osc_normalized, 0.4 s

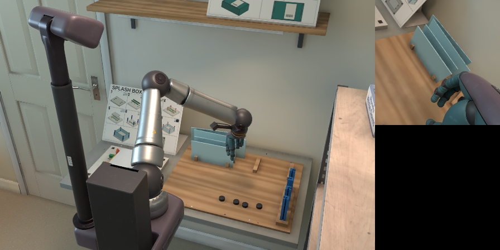R 532 -162 199, -16 -5 -99, 90 39 -17, 27, tips 15 26 124, 23 68 125, 6 68 126, -10 40 66, -21 39 59. Base. Camera -816 -474 1202, 80 30 -53, 35 -94 -1

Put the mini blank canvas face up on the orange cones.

[-0.136, 0.555, -0.065, -0.124, 0.211, 0.573, 0.43, 0.000, 0.000, 0.000, 0.000, 0.000, 0.000, 0.000, 0.000, 0.000, 0.000, 0.000, 0.000, 0.000, 0.000, 0.000, 0.000, 0.000, 0.000]
